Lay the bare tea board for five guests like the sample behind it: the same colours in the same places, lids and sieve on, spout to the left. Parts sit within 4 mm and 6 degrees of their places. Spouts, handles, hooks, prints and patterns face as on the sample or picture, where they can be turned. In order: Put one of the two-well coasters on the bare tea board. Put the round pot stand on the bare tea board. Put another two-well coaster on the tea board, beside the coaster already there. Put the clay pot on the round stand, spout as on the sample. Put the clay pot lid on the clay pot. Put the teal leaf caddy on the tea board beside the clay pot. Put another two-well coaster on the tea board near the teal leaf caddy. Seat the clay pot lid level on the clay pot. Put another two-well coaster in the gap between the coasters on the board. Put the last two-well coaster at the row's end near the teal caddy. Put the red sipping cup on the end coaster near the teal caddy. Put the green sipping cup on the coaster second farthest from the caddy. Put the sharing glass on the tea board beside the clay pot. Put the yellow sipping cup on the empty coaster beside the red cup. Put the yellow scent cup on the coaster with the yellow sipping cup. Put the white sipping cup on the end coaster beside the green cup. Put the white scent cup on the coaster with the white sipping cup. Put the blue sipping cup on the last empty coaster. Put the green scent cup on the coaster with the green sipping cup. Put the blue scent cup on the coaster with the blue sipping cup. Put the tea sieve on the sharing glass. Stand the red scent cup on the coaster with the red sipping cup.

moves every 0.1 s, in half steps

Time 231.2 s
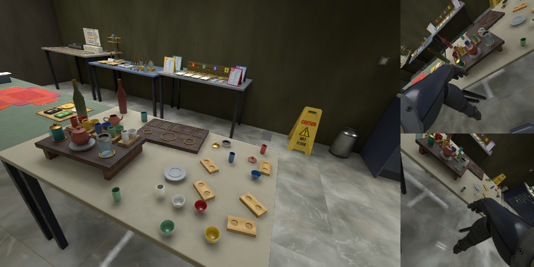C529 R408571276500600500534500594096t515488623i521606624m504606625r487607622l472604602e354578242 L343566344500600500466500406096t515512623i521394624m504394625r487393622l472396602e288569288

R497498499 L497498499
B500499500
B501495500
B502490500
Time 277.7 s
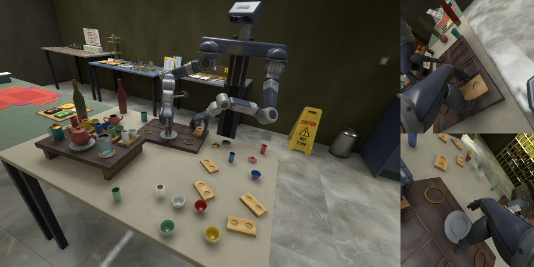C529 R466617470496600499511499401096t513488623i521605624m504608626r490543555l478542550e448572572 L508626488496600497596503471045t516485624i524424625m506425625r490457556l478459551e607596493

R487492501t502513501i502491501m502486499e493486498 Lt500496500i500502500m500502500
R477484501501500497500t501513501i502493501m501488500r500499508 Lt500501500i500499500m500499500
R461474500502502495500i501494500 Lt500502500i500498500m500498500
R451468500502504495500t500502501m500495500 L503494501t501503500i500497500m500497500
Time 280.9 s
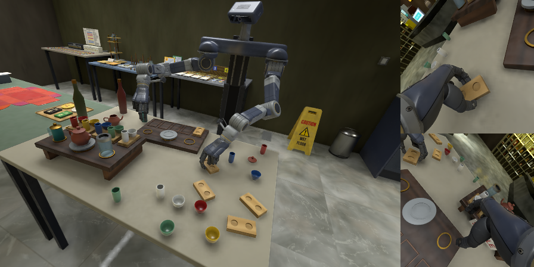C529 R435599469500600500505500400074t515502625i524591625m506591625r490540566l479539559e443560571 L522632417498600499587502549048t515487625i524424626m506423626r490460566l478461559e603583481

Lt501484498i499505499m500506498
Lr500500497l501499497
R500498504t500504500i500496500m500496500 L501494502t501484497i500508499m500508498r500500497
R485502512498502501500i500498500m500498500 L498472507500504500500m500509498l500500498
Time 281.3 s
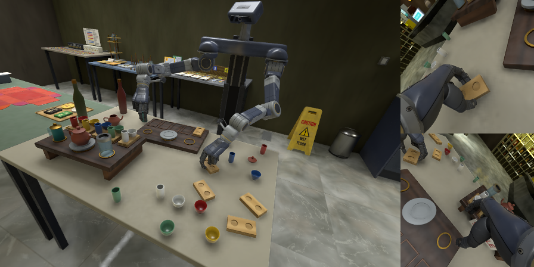C529 R435599469500600500505500400072t515503625i524590625m506591625r490540566l479539559e443560571 L522632417498600500587502549045t515484624i524424625m506424625r490460562l479460556e603583481

R466506524498504501500t500502500i500498500m500497500 L497446519499510498500r500500497l500500498
R449510535500512500500t500503500i500498500m500498500 L485438544501516497500t500485498i499508499l500500498
R438514544500518500500t501509500i499495500m500495500r500500497l500500498e508502525 L472444576501524497500r500499497l500499498e503494497
R430516547501520502500t500502500i500499500m500499500r501500500l501500500e508502525 L464458594500528500500
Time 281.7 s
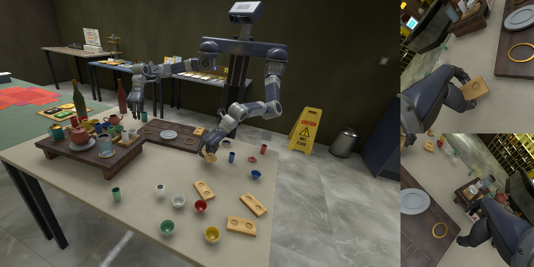C529 R424602476500600500496500400063t515509625i524586625m506587625r490540565l478539559e445561576 L518620427500600500593500538045t515485624i524425625m506425625r490460559l478459553e604582480

R428514548501522502500t500497500i500501500m500501500r500500501e508506520 L463472598500528500500t501485498i499507499r500499498l500499498
R430514547500522500500l500500501e507504519 L463482598502530499500
R430514547500522500500e506502515 L462486599502530499500
R428516548500522500500e504502511 L462490601501528502500t501484498m500507499r500499499l500500499
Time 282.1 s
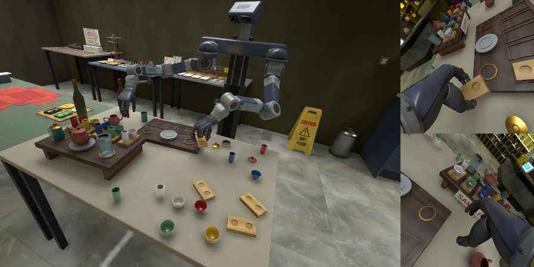C529 R408606486500600500480500402066t515506625i524587625m506587625r490540566l479539559e447562581 L509616448500600500599500516045t515485624i524425625m506425625r490459557l478458552e603584482

R430516547501522502500e503502507 L463494603501528502500
R431514549501522502500e502502506 L462496601500528500500
R430514547500522500500e502502499 L462498601500528500500
R432516546500520500500e500502496 L462502601502528499500
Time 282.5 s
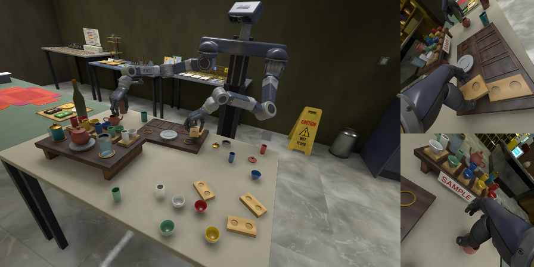C529 R393609496500600500465500406066t515506625i524587625m506587625r490540566l478539559e447563582 L501615468500600499600500497045t515485624i524425625m506425626r490458556l478458551e598586485

R436518545501520502500e497502493 L463506598502528499500
R444518539501518502500e496502491 L466514589501526502500
R454514531499514503500e495502487 L472520576501522502500
R468514521499510503500 L483528550500516500500
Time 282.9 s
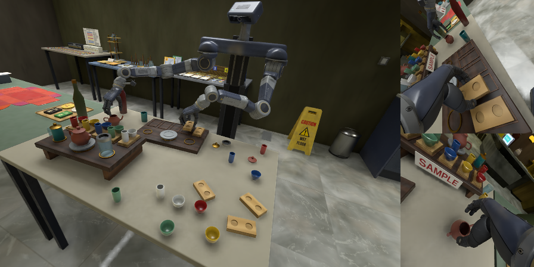C529 R378614505500600500451500413066t515506625i524587625m506587625r490540566l478539559e447563581 L492619490500600500597500475045t515485624i524425625m506425626r490458556l478459551e591587489

R480516514500506500500 L493530526500510500500
R492510507 L500518511
L501504504
R503496503
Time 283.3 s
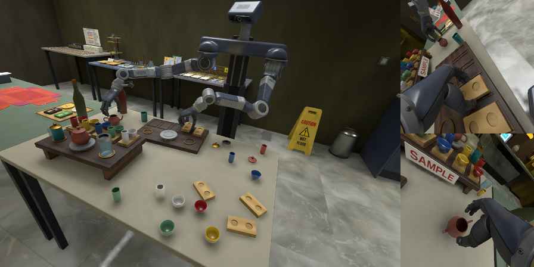C529 R375616507500600500449500414066t515506625i524587625m506587625r490540566l478539559e447564579 L491623494500600500596500471045t515485624i524425625m506425626r490458556l478459551e590588490

L503498501
hold
hold
R502514499t500508500i500492500m500492500 L502502499497500510500
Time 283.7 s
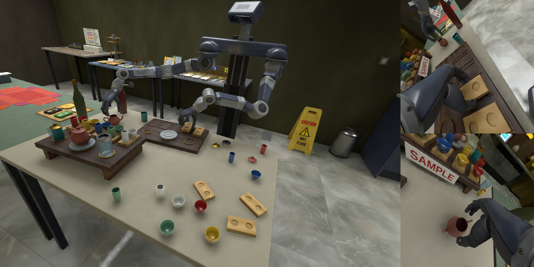C529 R375616507500600500449500414066t515506625i524587625m506587625r490540566l478539559e447564579 L491623494500600500596500471045t515485624i524425625m506425626r490458556l478459551e590588490

R501528497t500512500i500488500m500488500 L504504499494500517500
R502524499t500511500i500488500m500488500 L505508502494500513500
R503514501t500510500i500489500m500489500 L505508502496500506500
Rt500508500i500494500m500495500 L506506504499500503500
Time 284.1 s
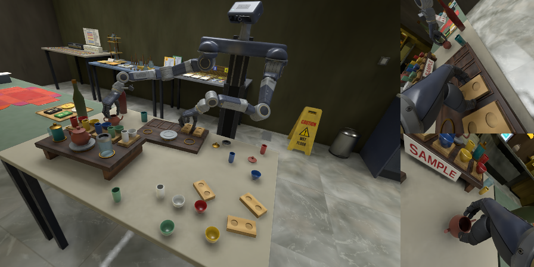C529 R375621507500600500449500414042t515517625i524575626m506575625r490540566l478539559e447567578 L491624493492600497595507471045t515485624i524425625m506425626r490458556l478459551e595592492

Rt500499500i500499500m501500500 L506504504500500500500
Rt500505499i499498499m500498499r500500499l501500499 L503504503502500495500
Rt501511497i499495498m500495498r500500497l501500497 L500504500503500490500
Rt501512498 L498504501501500491500
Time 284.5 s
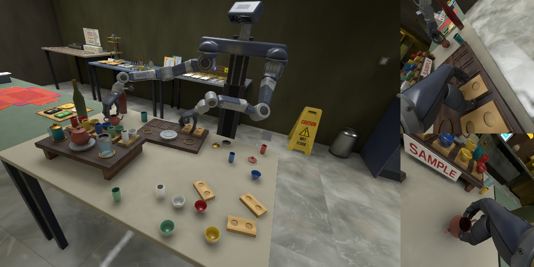C529 R375622507500600500449500414039t515519624i523572625m506573625r490540565l479539558e447567578 L492626494495600498596504471045t515484624i524424625m506424626r490458556l478459551e594591492

Rt501508498i500496499m500496499r500500497l501500497 L498502501500500496500m500509498r499499499
R503498501r500500497 L500500500501500497500
Rl501500498
Rt500508499r500500497l500500498
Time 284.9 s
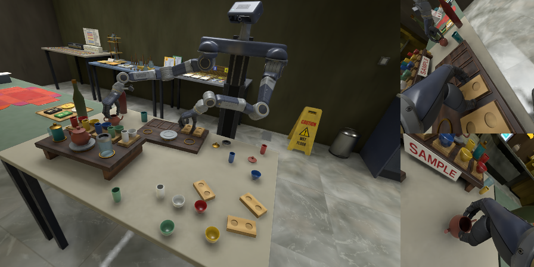C529 R375622507500600500449500414038t515519624i524572625m506573625r490540562l479539555e447567578 L491626493497600498596502471045t515485624i524425625m506425626r490457556l478458551e592590492

Rt500510499l500500498
R503496501t501512499i499495500m500495499r500501497l500500498 Lt501489498i500505499m499506498
R507480497t501513498l500501498 Lt500496500i500502500m500502500
R513466489500502500500t501514498i499492499m500492499r500501498 Lt500501500i500499500m500499500
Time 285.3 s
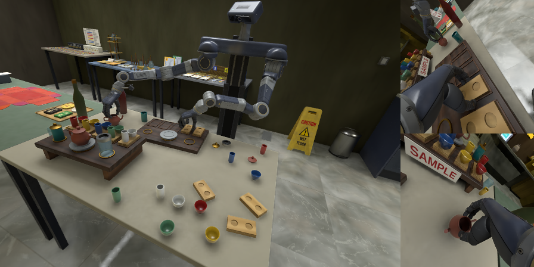C529 R376619506500600500449500414038t515520624i524572626m506573625r490541558l479540552e447566578 L491626493497600498596502471047t515486624i524424625m506424626r490457556l478458551e592590492

R530462471499508503500i499491498m500491498r500501498l500501499e495482510 Lt500502500i500498500m500498500
R549468455499510503500t500513498i499492499m500492498l500501499e498486512 L504492500t500503500i500496500m500496500
R559472447500512500500t501515497r499501499e497488503 L509474496502496499500t500504500i500496500m500496500
R562478445499512498500r499502499l500501499e494488496 L517456489503490497500t500502500i500496500m500495500r500502504l501501504
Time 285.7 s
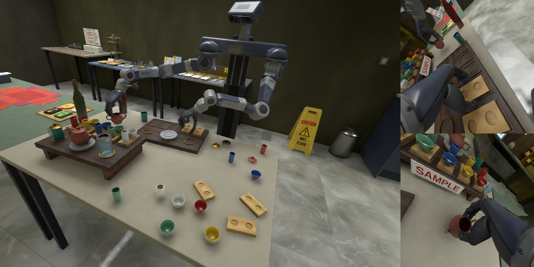C529 R386613495499600500442500418038t515519624i524571626m506572625r490542556l478541551e447563580 L492623493498600499596502473055t515490625i524420625m506420626r490457556l478459551e592590491

R567482446500512500500 L545458472501480497500i500497500r500501504l500501503
R568482449500514500500 L574468454501472497500t500499500r500502507l501502506
R572482452500514500500 L588480446502468499500l500500503
R573484456499514498500e493494481 L589486443502468499500r500500503l500500503
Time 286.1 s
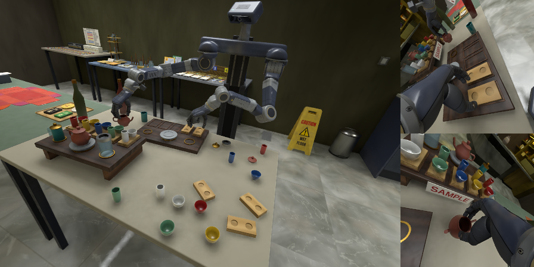C529 R401610484499600500434500425037t515519624i524571626m506572625r490543556l478542550e446561578 L508617482499600500600501494057t515489624i524418625m506417626r490460563l478460557e603593490

R575486460499514498500e492494480 L588492444499468498500r500500502l500500502
R575486462500514500500e492498475 L588494444499466498500r500500502e560520515
R577488466500514500500e493502472 L588496444500466500500l501500501e557520520
R580488469500512500500e494502468 L589496443500468500500r500500501l501500501
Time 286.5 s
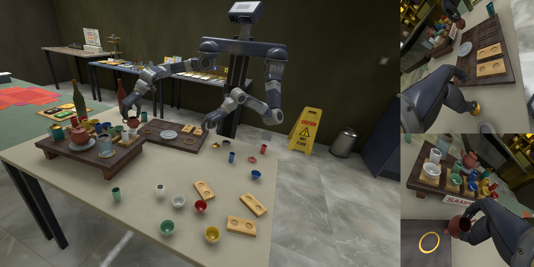C529 R417608476499600500427500432037t515519624i524571626m506572625r490543556l478542550e444561574 L527615469499600500598501520057t515489624i524418625m506417626r490460565l478460559e617599495

R582488474500512500500e494504464 L590498445499468498500
R584488478500514500500e494504462 L590498445499466498500
R583490482499514498500e495504459 L588498444500466500500l500501501
R584490484499514498500e497504454 L588500444500468500500
